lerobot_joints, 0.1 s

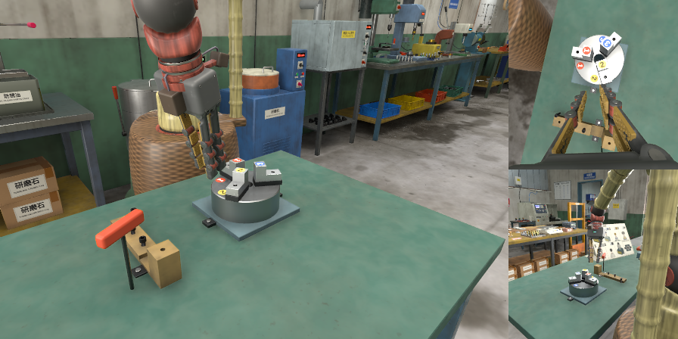R joints 6 8 32 87 11 69 41, 525 -5 151, -24 20 -95, 78 62 -7, 28. Torso joints 154. Camera 1087 -90 388, -87 28 -41, 30 96 2
{"j1.pos": 6.3, "j2.pos": 7.8, "j3.pos": 32.3, "j4.pos": 86.7, "j5.pos": 10.7, "j6.pos": 69.0, "j7.pos": 40.7, "grip.pos": 21, "t1.pos": 154.2}

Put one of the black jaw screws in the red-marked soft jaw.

{"j1.pos": 9.7, "j2.pos": 6.2, "j3.pos": 34.4, "j4.pos": 88.7, "j5.pos": 5.8, "j6.pos": 58.2, "j7.pos": 53.9, "grip.pos": 21, "t1.pos": 154.1}
